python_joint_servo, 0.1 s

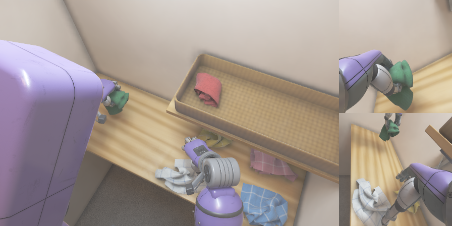R joints 23 20 -6 128 44 -97 -21, 380 -130 963, 0 0 -100, 65 76 0, 96, tips 15 -12 123, 21 106 124, 4 107 125, -13 107 122. L joints 22 30 -12 127 9 -79 32, 472 220 982, 25 2 -97, -96 -9 -25, 20, tips 16 -32 123, 21 -65 124, 4 -68 125, -13 -66 122. Torso joints 505. Base. Camera 132 -212 1748, 42 26 -87, 44 -90 -5
right.servo_j([0.401, 0.348, -0.103, 2.232, 0.766, -1.686, -0.362])
right.gripper.move(0.096)
right.move_thumb(0.015, -0.012, 0.123)
right.move_index(0.021, 0.106, 0.124)
right.move_middle(0.004, 0.107, 0.125)
right.move_ring(-0.013, 0.107, 0.122)
left.servo_j([0.392, 0.529, -0.216, 2.223, 0.151, -1.371, 0.559])
left.gripper.move(0.020)
left.move_thumb(0.016, -0.032, 0.123)
left.move_index(0.021, -0.065, 0.124)
left.move_middle(0.004, -0.068, 0.125)
left.move_ring(-0.013, -0.066, 0.122)
torso.move(0.505)
base.move(0.000, 0.000, 0.000)

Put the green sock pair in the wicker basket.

right.move_middle(0.004, 0.106, 0.125)
left.servo_j([0.465, 0.566, -0.214, 2.241, 0.293, -1.361, 0.478])
left.gripper.move(0.000)
left.move_thumb(0.016, -0.043, 0.120)
left.move_index(0.021, -0.058, 0.122)
left.move_middle(0.004, -0.064, 0.123)
left.move_ring(-0.013, -0.063, 0.122)
